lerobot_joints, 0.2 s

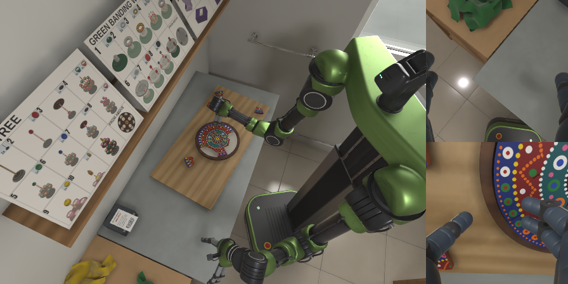R joints 37 8 93 -40 -94 -102, 389 -544 70, 0 0 -100, 51 86 0, 53, tips 0 -36 145, 12 35 147, -12 34 146. L joints 15 12 125 48 -105 92, 575 259 315, 57 4 -82, 7 -100 0, 126, tips 0 75 145, 12 -74 147, -12 -74 147. Torso joints 692. Base. Camera 579 374 1357, -8 -51 -86, -99 15 0
{"right_j1.pos": 37.5, "right_j2.pos": 7.8, "right_j3.pos": 92.9, "right_j4.pos": -39.5, "right_j5.pos": -93.9, "right_j6.pos": -102.1, "right_grip.pos": 42, "right_thumb_x.pos": 0.0, "right_thumb_y.pos": -35.8, "right_thumb_z.pos": 145.3, "right_index_x.pos": 11.5, "right_index_y.pos": 34.6, "right_index_z.pos": 146.7, "right_middle_x.pos": -11.5, "right_middle_y.pos": 34.2, "right_middle_z.pos": 146.4, "left_j1.pos": 15.5, "left_j2.pos": 11.7, "left_j3.pos": 125.4, "left_j4.pos": 47.7, "left_j5.pos": -104.7, "left_j6.pos": 92.3, "left_grip.pos": 100, "left_thumb_x.pos": 0.0, "left_thumb_y.pos": 75.2, "left_thumb_z.pos": 145.4, "left_index_x.pos": 11.5, "left_index_y.pos": -74.1, "left_index_z.pos": 146.5, "left_middle_x.pos": -11.5, "left_middle_y.pos": -74.1, "left_middle_z.pos": 146.5, "t1.pos": 692.2, "forward.pos": 0.0, "left.pos": 0.0, "turn_left.pos": 0.0}

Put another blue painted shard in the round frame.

{"right_j1.pos": 45.3, "right_j2.pos": 11.3, "right_j3.pos": 88.5, "right_j4.pos": -35.6, "right_j5.pos": -81.7, "right_j6.pos": -116.3, "right_grip.pos": 42, "right_thumb_x.pos": 0.0, "right_thumb_y.pos": -35.6, "right_thumb_z.pos": 145.3, "right_index_x.pos": 11.5, "right_index_y.pos": 34.5, "right_index_z.pos": 146.7, "right_middle_x.pos": -11.5, "right_middle_y.pos": 34.0, "right_middle_z.pos": 146.5, "left_j1.pos": 15.4, "left_j2.pos": 11.8, "left_j3.pos": 125.3, "left_j4.pos": 47.7, "left_j5.pos": -104.7, "left_j6.pos": 92.4, "left_grip.pos": 100, "left_thumb_x.pos": 0.0, "left_thumb_y.pos": 75.2, "left_thumb_z.pos": 145.4, "left_index_x.pos": 11.5, "left_index_y.pos": -74.1, "left_index_z.pos": 146.5, "left_middle_x.pos": -11.5, "left_middle_y.pos": -74.1, "left_middle_z.pos": 146.5, "t1.pos": 692.2, "forward.pos": 0.0, "left.pos": -0.1, "turn_left.pos": 0.0}
